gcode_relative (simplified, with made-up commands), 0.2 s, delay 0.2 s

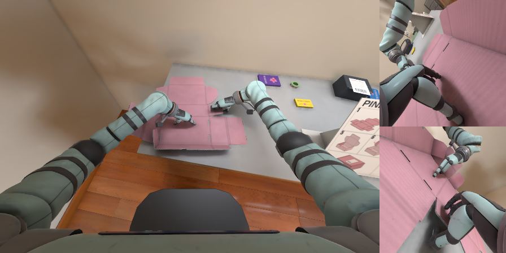R 572 -154 6, 11 23 -97, -1 97 23, 27, tips 13 12 90, 13 68 91, 5 36 63. L 493 20 10, 14 -1 -99, 2 100 0, 62, tips 13 11 103, 13 -90 103, 5 -36 63. Base. Head 0 52. Camera 124 -1 583, 53 0 -85, -1 -100 0

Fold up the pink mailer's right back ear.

T1 G91 G1 X0.0 Y15.9 Z24.8 A0.8 B1.1 C0.0 S28.0
T2 G91 G1 X0.0 Y0.0 Z0.0 A0.0 B0.0 C0.0 S46.6
